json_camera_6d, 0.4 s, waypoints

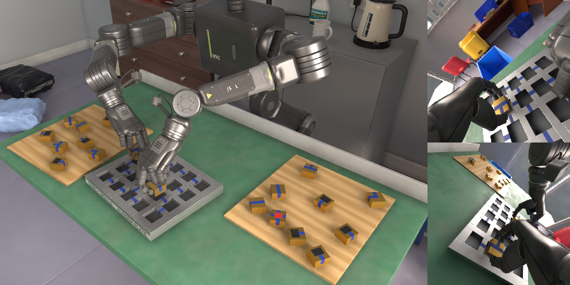R -219 19 1105, 0 83 56, 70 40 -59, 31, tips 15 23 125, 24 69 125, 7 69 125, -10 43 56, -22 42 51. L -146 104 980, 0 83 56, 71 -40 58, 30, tips 15 -23 124, 24 -69 125, 6 -69 125, -10 -43 56, -22 -42 51. Base. Camera 704, 0 -82 -57
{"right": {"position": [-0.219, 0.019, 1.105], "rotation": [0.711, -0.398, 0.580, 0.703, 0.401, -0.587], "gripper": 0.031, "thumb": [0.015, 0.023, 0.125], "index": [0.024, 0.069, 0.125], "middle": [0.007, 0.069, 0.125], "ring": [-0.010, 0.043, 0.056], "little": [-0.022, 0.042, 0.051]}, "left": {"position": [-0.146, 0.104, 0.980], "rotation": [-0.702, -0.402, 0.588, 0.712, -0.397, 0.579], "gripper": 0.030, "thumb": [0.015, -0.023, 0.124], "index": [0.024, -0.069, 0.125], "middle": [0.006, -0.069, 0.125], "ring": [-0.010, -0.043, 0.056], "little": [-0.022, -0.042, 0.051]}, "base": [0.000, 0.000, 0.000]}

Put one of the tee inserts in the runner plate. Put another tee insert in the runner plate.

{"right": {"position": [-0.219, 0.030, 1.112], "rotation": [0.710, -0.398, 0.581, 0.704, 0.401, -0.587], "gripper": 0.015, "thumb": [0.016, 0.041, 0.120], "index": [0.023, 0.061, 0.123], "middle": [0.006, 0.060, 0.122], "ring": [-0.011, 0.042, 0.056], "little": [-0.021, 0.041, 0.052]}, "left": {"position": [-0.145, 0.117, 0.988], "rotation": [-0.699, -0.406, 0.589, 0.715, -0.393, 0.578], "gripper": 0.015, "thumb": [0.017, -0.047, 0.117], "index": [0.023, -0.058, 0.122], "middle": [0.005, -0.057, 0.121], "ring": [-0.010, -0.043, 0.055], "little": [-0.021, -0.042, 0.051]}, "base": [0.000, 0.001, 0.000]}
